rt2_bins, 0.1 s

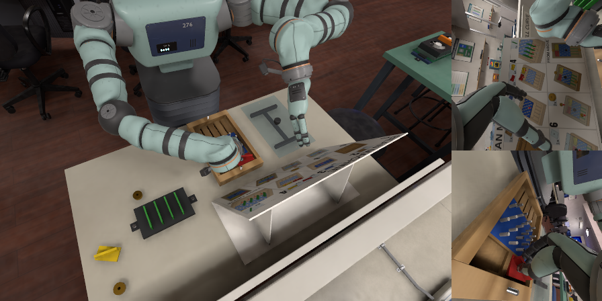R 525 82 31, 16 44 -88, -96 27 -3, 1, tips 12 32 104, 18 46 105, 3 46 105. L 601 196 224, 22 41 -88, -88 48 0, 81, tips 13 10 103, 18 -89 104, 3 -90 105. Base. Camera 868 -126 653, -51 23 -83, 35 93 4

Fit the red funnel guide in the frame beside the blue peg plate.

0 129 129 127 125 132 128 255 129 128 129 128 128 128 128 128 128 128 128 128 128 128 128 0 128 128 128 128 128 128 128 128 128 128 128 128
